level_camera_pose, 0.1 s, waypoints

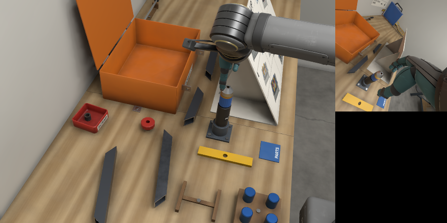R 147 515 620, 0 100 0, 41 0 91, 60, tips 12 3 105, 20 76 105, 5 75 105. Base. Camera 1608, 2 71 70, 100 -3 0
R537629405500600500541500591060t500500500i500500500m500500500 B500500500

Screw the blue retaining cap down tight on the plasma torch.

done
